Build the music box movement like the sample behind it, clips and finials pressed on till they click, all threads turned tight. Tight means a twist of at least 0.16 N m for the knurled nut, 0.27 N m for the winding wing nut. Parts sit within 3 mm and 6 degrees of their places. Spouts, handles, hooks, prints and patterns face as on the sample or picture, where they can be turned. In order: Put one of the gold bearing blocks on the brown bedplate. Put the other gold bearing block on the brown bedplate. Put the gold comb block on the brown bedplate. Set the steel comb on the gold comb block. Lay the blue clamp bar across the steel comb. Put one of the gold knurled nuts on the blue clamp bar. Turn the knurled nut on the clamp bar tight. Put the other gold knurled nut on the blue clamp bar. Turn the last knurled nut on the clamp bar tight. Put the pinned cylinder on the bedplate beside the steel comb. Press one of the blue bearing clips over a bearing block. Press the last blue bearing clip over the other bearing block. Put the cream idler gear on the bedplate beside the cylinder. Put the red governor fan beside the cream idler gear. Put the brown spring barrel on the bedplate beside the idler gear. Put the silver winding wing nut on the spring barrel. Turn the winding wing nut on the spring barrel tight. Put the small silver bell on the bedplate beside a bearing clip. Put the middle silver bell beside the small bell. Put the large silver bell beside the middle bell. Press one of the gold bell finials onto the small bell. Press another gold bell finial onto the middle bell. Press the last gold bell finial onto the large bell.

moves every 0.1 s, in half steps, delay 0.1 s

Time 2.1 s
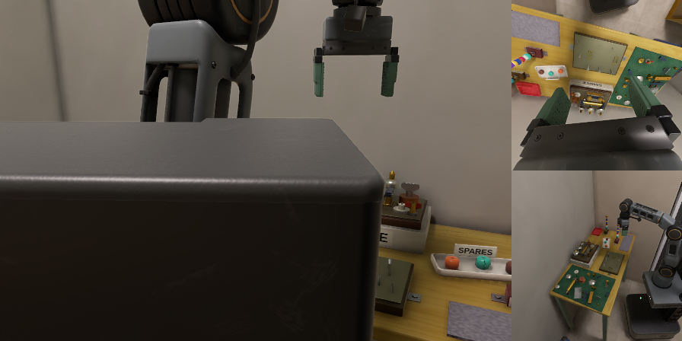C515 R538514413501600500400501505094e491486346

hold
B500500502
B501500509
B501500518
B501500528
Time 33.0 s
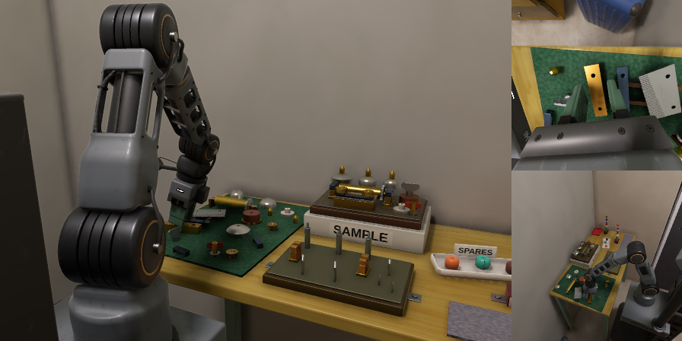C515 R453595483472596508525499597034e457492416

R499518498
hold
hold
R500500500500500500482
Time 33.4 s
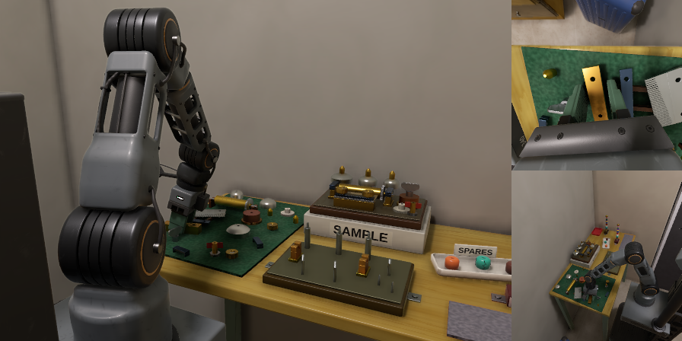C515 R453598483472596508525499597034e457493417

hold
hold
hold
hold
hold
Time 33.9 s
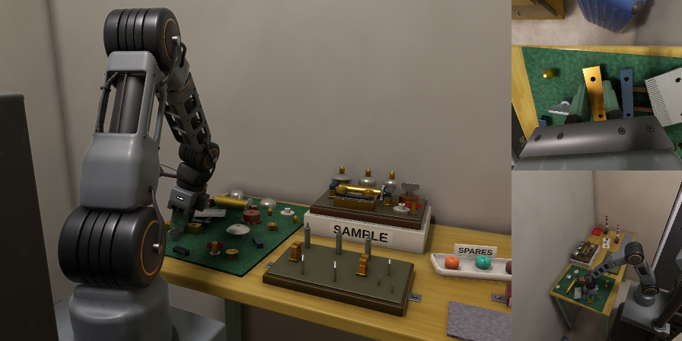C515 R453598483472596508525499597022e457493417

R502498499500500500492
R502488499
R500474500
R500450500
R503426498
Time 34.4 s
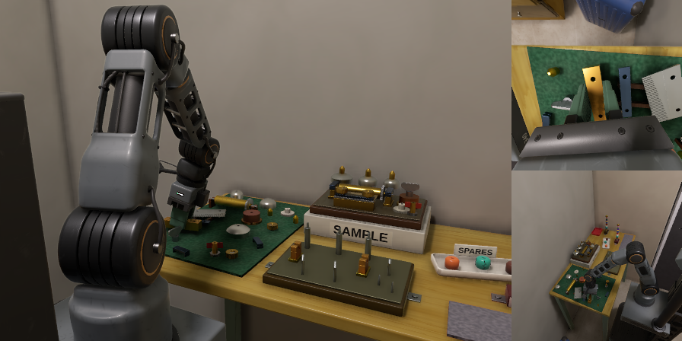C515 R453592483472596508525499597022e456491414

R519414486500504500500
R537418469
R560444448498506501500
R573474435498506501500
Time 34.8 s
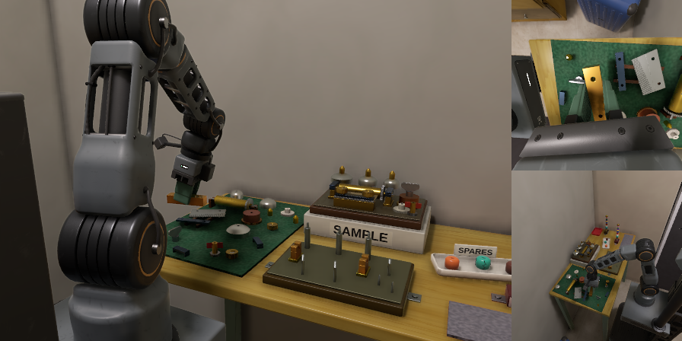C515 R461576476472595509528499596022e456487401

R581494430499506498500
R585500428499504498500
R585500428499504498500
R585500428500504500500
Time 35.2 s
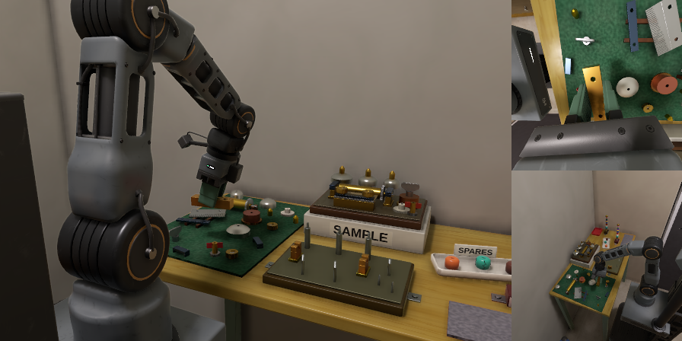C515 R478575461472596510532499595022e457485392

R582502427500506500500
R584502426
R585502428497504499500
R585500428497506499500
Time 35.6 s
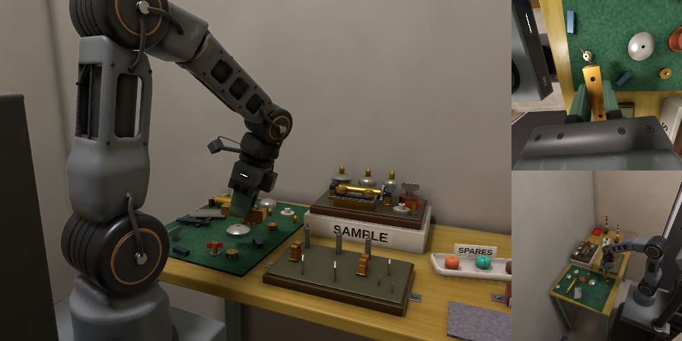C515 R496575446472595511535500594022e458485389

R583500429499506498500
R583502429500504500500
R585502428500504500500
R583506429499506498500
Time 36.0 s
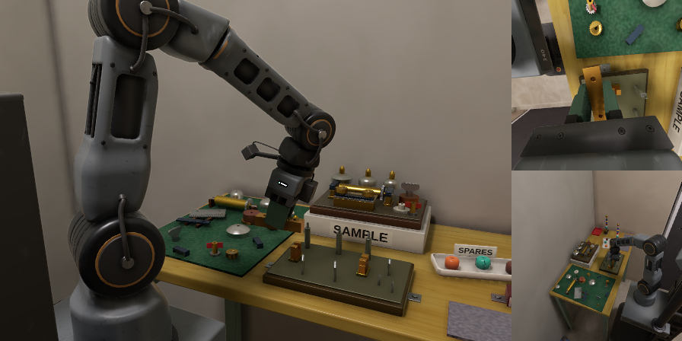C515 R514575431473595512539500592022e464486389

R572516438499506498500
R557526452500504500500
R536530470
R515526486499502498500
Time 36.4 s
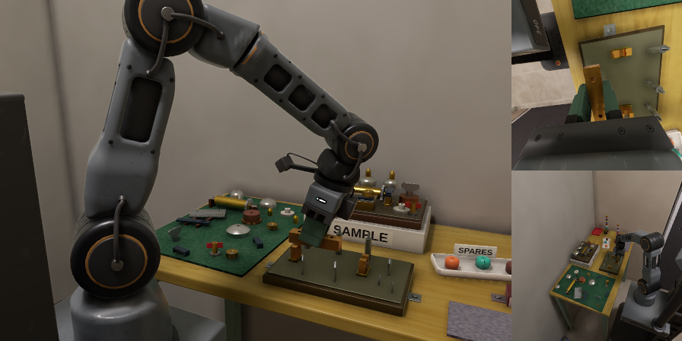C515 R527580420473595513542500591022e472488390

R505514497
R502504499
hold
hold
R500502500
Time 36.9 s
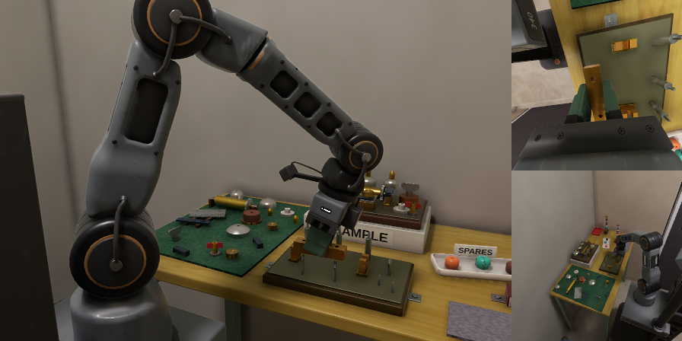C515 R527582420474596513543500590022e473488390

R500506500
R499510498
R499510498
R500510500
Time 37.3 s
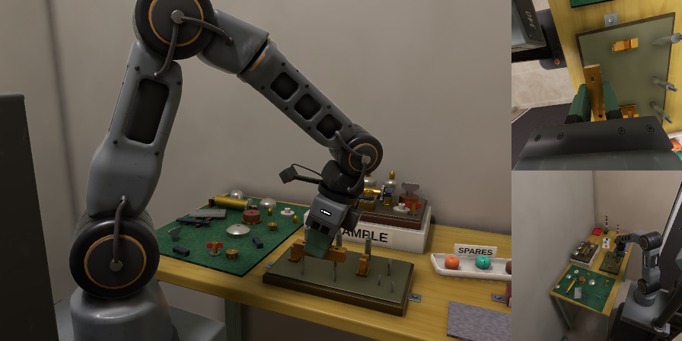C515 R527584419474596513543500590022e474488391

R500508500
R500508500
R500510500
R500510500
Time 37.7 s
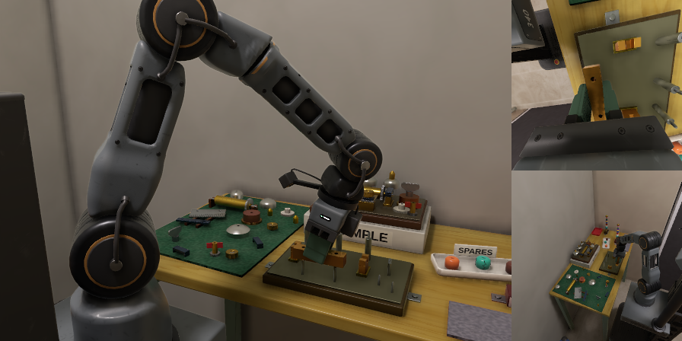C515 R527586419474596513543500590022e475489391

R500508500
R500508500
R500510500
R500510500
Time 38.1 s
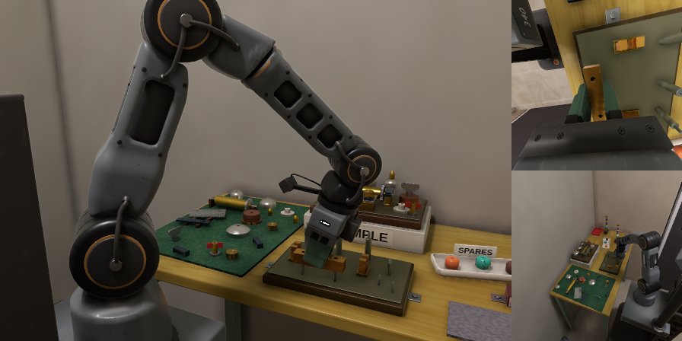C515 R527588419474596513543500590022e476489391

R500508500
R500508500
R500510500
R500510500
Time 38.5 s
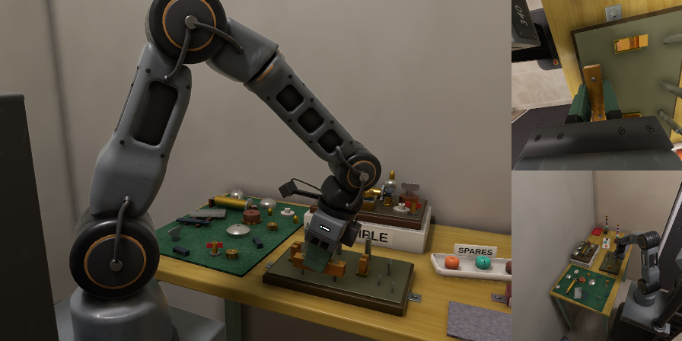C515 R527590420474596513543500590022e478490392

R500508500
R500508500
R500510500
R500510500
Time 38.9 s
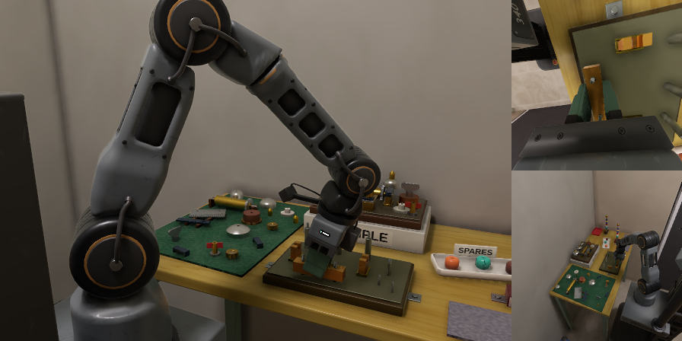C515 R527593420474596513543500590022e479490392

R500510500
R500506500
hold
hold
